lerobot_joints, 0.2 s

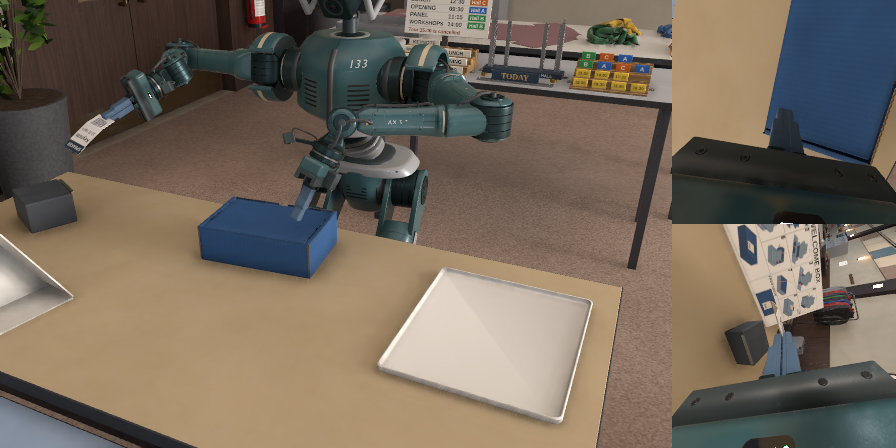R joints 98 100 -92 138 29 -64 -17, 443 -442 247, 87 -35 -34, 32 -12 94, 0. L joints 92 41 -91 108 75 -63 -19, 513 84 123, 40 -32 -86, -92 -7 -39, 0. Torso joints 302. Base. Camera 1596 650 709, -82 -36 -45, -40 92 -1
{"right_j1.pos": 98.4, "right_j2.pos": 100.3, "right_j3.pos": -92.3, "right_j4.pos": 138.3, "right_j5.pos": 28.7, "right_j6.pos": -64.2, "right_j7.pos": -16.8, "right_grip.pos": 0, "left_j1.pos": 91.6, "left_j2.pos": 41.3, "left_j3.pos": -91.0, "left_j4.pos": 108.4, "left_j5.pos": 75.5, "left_j6.pos": -63.2, "left_j7.pos": -19.0, "left_grip.pos": 0, "t1.pos": 302.0, "forward.pos": 0.0, "left.pos": 0.0, "turn_left.pos": 0.0}

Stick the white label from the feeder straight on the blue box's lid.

{"right_j1.pos": 102.0, "right_j2.pos": 92.5, "right_j3.pos": -85.0, "right_j4.pos": 141.9, "right_j5.pos": 37.6, "right_j6.pos": -75.1, "right_j7.pos": -18.2, "right_grip.pos": 0, "left_j1.pos": 91.6, "left_j2.pos": 41.3, "left_j3.pos": -91.0, "left_j4.pos": 108.4, "left_j5.pos": 75.5, "left_j6.pos": -63.3, "left_j7.pos": -19.0, "left_grip.pos": 0, "t1.pos": 302.0, "forward.pos": 0.1, "left.pos": 0.1, "turn_left.pos": 0.0}
